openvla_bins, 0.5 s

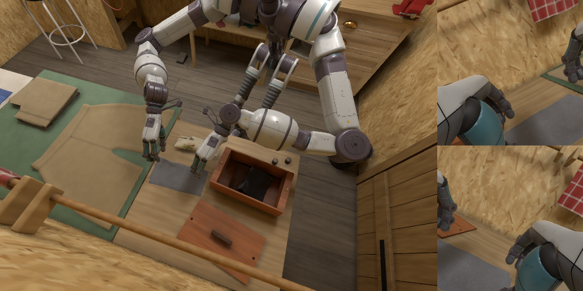R -256 33 887, 4 79 62, -25 61 -75, 44, tips 21 26 153, 30 90 154, 6 91 154. L -80 87 864, -30 67 68, 35 -59 73, 46, tips 21 -24 153, 30 -91 155, 6 -91 155. Camera 1690, 2 -48 -88

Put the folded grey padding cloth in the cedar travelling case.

109 123 115 140 105 116 95 128 128 128 128 128 128 128 128 128 120 126 114 130 175 169 100 128 128 128 128 128 128 128 128 128
